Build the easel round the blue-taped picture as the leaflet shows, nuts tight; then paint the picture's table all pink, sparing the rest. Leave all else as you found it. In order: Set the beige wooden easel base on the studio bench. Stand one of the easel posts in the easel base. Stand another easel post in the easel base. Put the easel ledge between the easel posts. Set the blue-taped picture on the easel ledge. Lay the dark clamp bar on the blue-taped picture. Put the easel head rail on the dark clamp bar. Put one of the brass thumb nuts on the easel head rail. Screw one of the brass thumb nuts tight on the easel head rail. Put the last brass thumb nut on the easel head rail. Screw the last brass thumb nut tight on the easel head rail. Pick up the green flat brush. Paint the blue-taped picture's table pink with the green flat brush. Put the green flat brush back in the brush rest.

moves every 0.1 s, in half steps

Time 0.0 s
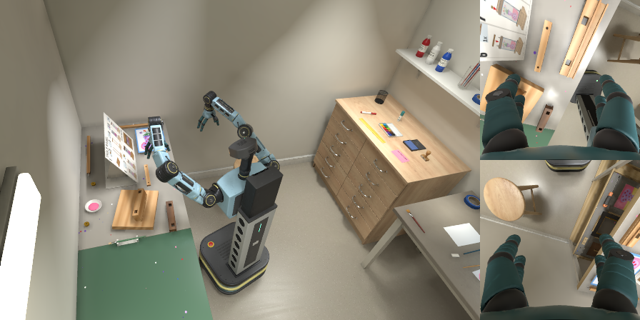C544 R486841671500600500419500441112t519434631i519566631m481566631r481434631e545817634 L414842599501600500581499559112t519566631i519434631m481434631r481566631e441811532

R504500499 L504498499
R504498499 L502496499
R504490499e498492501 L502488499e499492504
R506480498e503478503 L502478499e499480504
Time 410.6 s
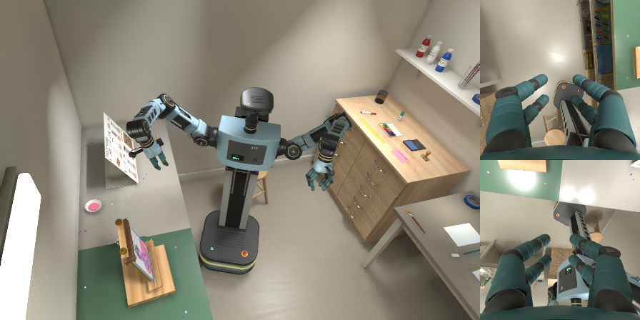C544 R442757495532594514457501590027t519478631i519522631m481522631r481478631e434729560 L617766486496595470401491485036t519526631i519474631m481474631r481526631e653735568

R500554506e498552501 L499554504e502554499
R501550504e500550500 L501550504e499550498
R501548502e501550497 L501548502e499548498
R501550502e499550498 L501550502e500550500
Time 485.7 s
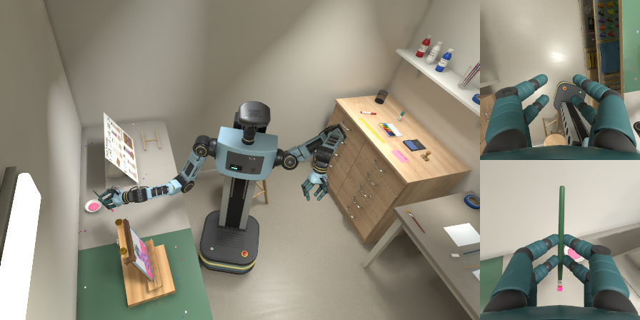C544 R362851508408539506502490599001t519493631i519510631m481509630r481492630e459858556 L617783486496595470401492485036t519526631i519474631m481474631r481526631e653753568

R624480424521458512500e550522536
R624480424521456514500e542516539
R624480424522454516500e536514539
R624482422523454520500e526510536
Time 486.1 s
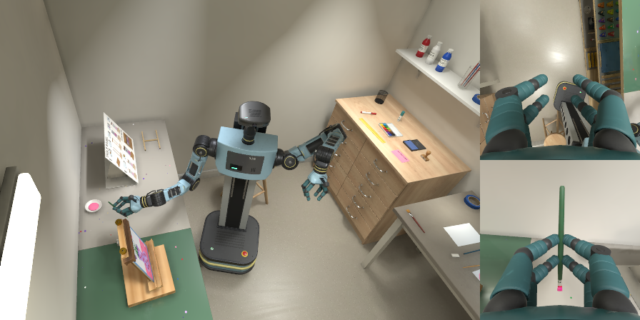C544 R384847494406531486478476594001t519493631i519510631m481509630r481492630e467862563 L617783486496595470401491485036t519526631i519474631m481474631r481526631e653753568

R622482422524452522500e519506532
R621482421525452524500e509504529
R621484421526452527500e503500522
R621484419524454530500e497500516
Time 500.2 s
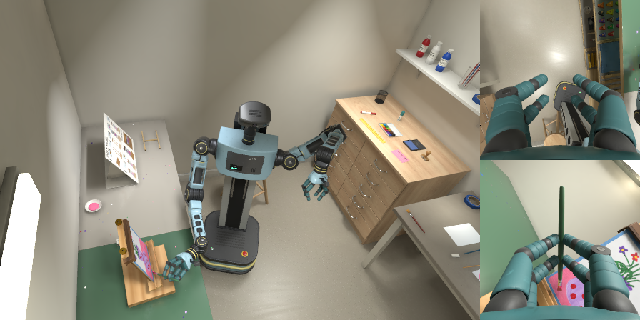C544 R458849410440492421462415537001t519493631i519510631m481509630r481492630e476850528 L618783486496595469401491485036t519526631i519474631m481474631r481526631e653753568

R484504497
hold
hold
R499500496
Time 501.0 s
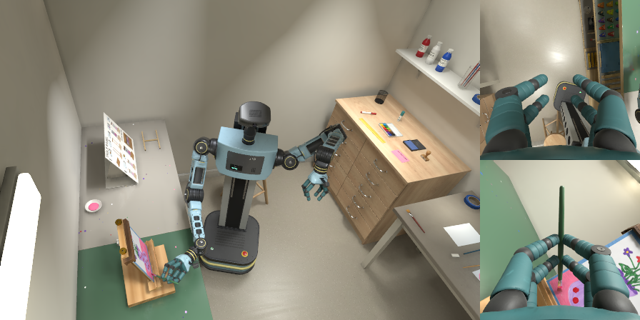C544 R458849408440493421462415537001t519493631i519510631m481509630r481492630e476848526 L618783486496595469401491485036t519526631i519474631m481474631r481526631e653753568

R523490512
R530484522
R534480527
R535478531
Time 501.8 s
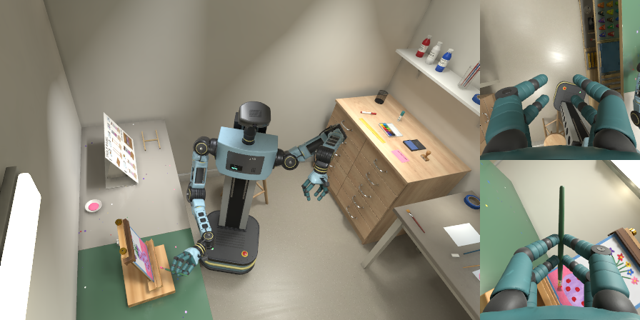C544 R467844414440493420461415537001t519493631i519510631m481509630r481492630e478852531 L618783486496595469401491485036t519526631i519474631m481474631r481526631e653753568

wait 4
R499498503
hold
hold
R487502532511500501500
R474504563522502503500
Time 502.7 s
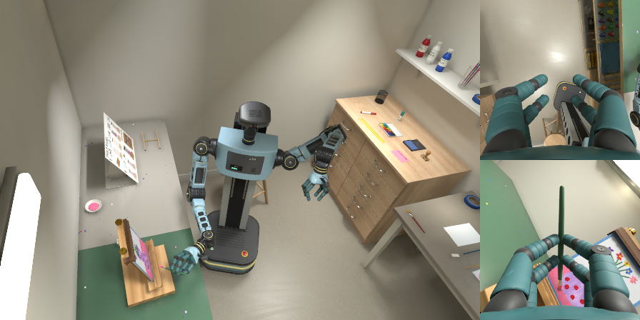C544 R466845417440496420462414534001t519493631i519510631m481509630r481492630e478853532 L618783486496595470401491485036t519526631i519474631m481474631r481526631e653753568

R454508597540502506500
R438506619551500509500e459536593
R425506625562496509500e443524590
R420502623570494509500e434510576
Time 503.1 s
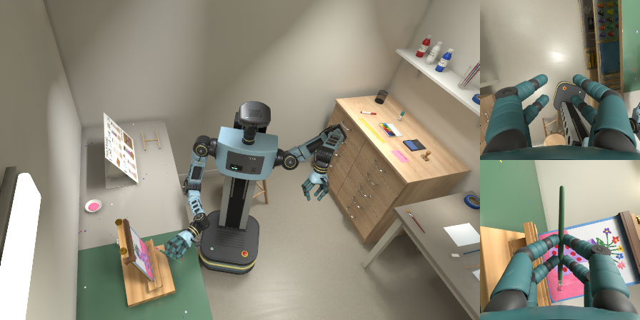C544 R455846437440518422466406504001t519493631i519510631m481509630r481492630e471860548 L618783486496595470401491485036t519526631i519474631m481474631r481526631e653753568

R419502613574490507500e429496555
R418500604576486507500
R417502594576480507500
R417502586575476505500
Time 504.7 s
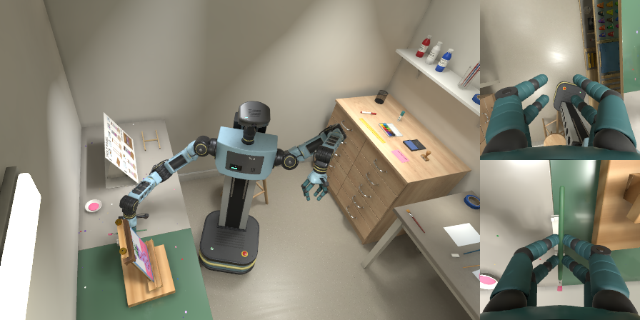C544 R398874479493600496529498404001t519493631i519510631m481509630r481492630e429835552 L617783486496595469401491485036t519526631i519474631m481474631r481526631e653753568

R477542501
R492518501502494499500
hold
hold
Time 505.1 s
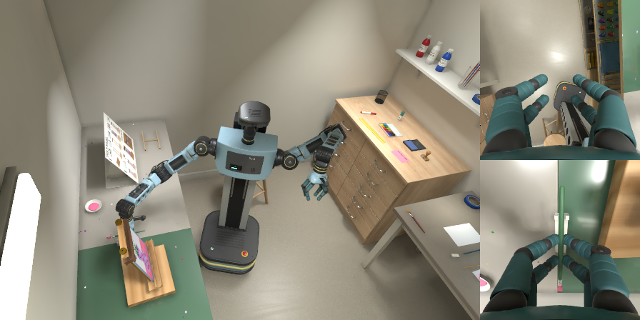C544 R396878479495600498533500406001t519493631i519510631m481509630r481492630e429834549 L617783486496595469401491485036t519526631i519474631m481474631r481526631e653753568

R503498501501502502500
hold
hold
R500520500
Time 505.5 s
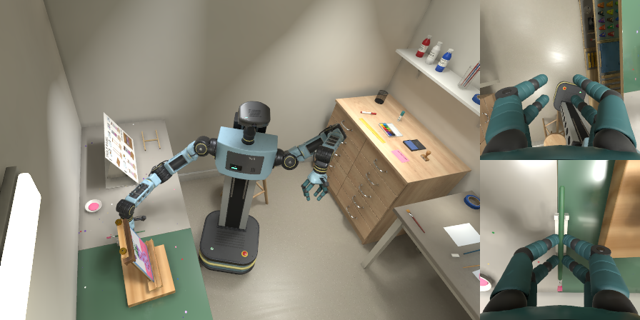C544 R396878479494600499532501405001t519493631i519510631m481509630r481492630e429834549 L617783486496595469401491485036t519526631i519474631m481474631r481526631e653753568

R500542500
R502558499500498500500
R502558499
R503540501
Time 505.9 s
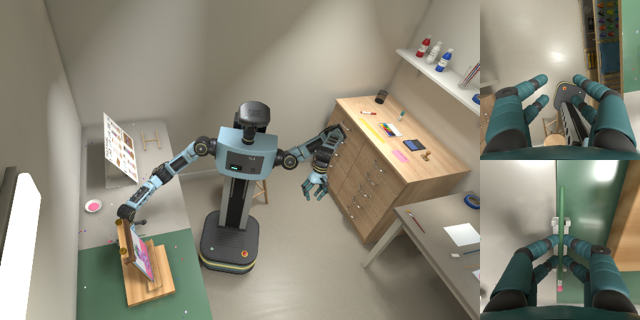C544 R396888479495600499533501406001t519493631i519510631m481509630r481492630e431836549 L617783486496595469401491485036t519526631i519474631m481474631r481526631e653753568

hold
hold
hold
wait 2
R502498499
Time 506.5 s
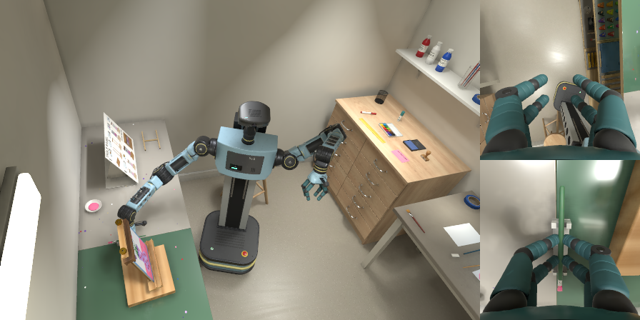C544 R396889479494600499533501406001t519493631i519510631m481509630r481492630e432836549 L617783486496595469401491485036t519526631i519474631m481474631r481526631e653753568

hold
hold
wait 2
R501502502
R501504502
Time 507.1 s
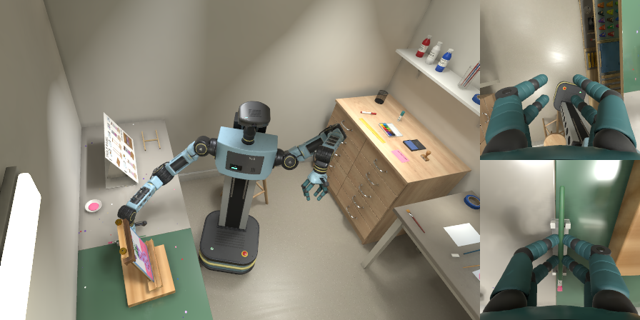C544 R396889479494600499533501406001t519493631i519510631m481509630r481492630e432836549 L617783486496595469401491485036t519526631i519474631m481474631r481526631e653753568

R501506502
R501506502498502501500
R501506504
R501506504
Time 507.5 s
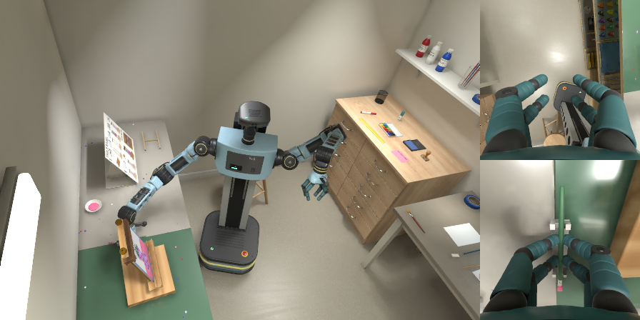C544 R396890479494600498532500405001t519493631i519510631m481509630r481492630e432837549 L617783486496595469401491485036t519526631i519474631m481474631r481526631e653753568

hold
hold
hold
Rt500514493i500478488m500478488r500522487
Rt500501500i500501500m500499500r500499500
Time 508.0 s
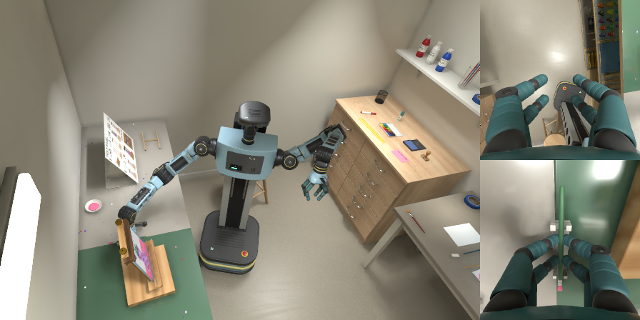C544 R396891479494600498532500405001t519493631i519510631m481510630r481492630e432837549 L617783486496595469401491485036t519526631i519474631m481474631r481526631e653753568

Rt500498500i500502500m500502500r500498500
Rt500496500i500504500m500504500r500496500
Rt500488500i500510500m500510500r500490500
Rt500476498i500523499m500524499r500476499
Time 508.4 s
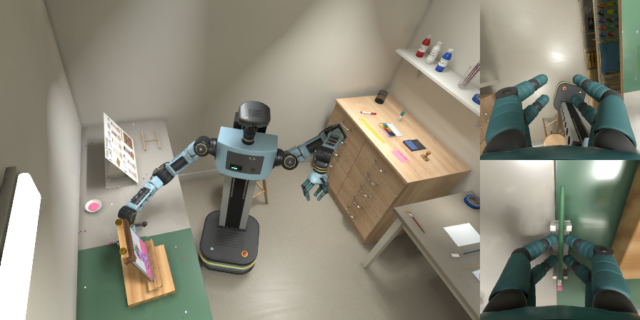C544 R396891479494600498532500405011t519488631i519515631m481514631r481487631e432837549 L617783486496595469401491485036t519526631i519474631m481474631r481526631e653753568

Rt500480499i500516500m500517500r500482500
Rt500489500m500510500
Ri500502500
hold
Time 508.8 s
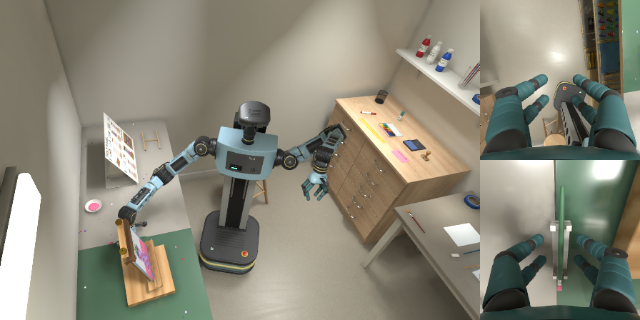C544 R396891479494600498532500405045t519469631i519531631m481530631r481469631e432837549 L617783486496595469401491485036t519526631i519474631m481474631r481526631e653753568

Rr500500501
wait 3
R501488502
R501466502
R501440502
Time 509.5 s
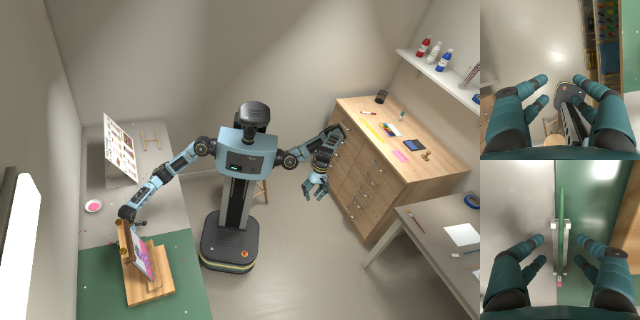C544 R396888479494600498532500405045t519469631i519531631m481530631r481470631e432836549 L617783486496595469401491485036t519526631i519474631m481474631r481526631e653753568

R503416503
R512406511
R528404520
R540410531e480486528
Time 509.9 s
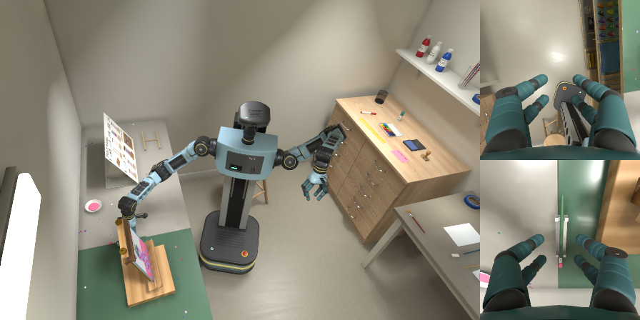C544 R399871481493600497532500405045t519469631i519531631m481530631r481470631e429834551 L617783486496595470401491485036t519526631i519474631m481474631r481526631e653753568

R552418538e471474541
R552430538e466462545
R544446532e468460538
R530466522e478468524
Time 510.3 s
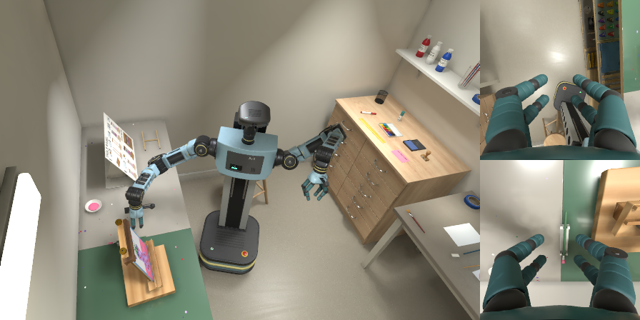C544 R407860486493600497532500405045t519469631i519531631m481530631r481470631e423828559 L617783486496595469401491485036t519526631i519474631m481474631r481526631e653753568

R514484512
R506494506
hold
hold
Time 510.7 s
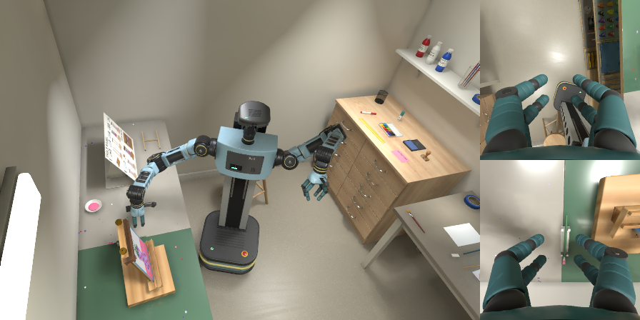C544 R408859487494600498532500405045t519469631i519531631m481530631r481470631e422826561 L617783486496595469401491485036t519526631i519474631m481474631r481526631e653753568

hold
hold
hold
hold
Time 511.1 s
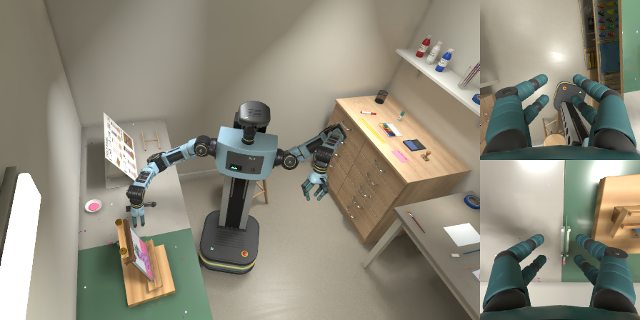C544 R408859487494600498532500405045t519469631i519531631m481530631r481470631e422826561 L617783486496595469401491485036t519526631i519474631m481474631r481526631e653753568

hold
hold
hold
hold
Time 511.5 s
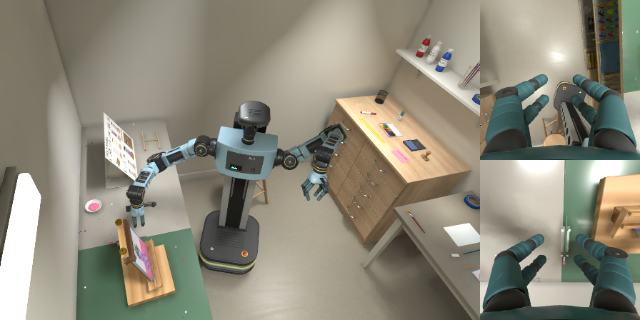C544 R408859487494600498532500405045t519469631i519531631m481530631r481470631e422826561 L617783486496595469401491485036t519526631i519474631m481474631r481526631e653753568

done
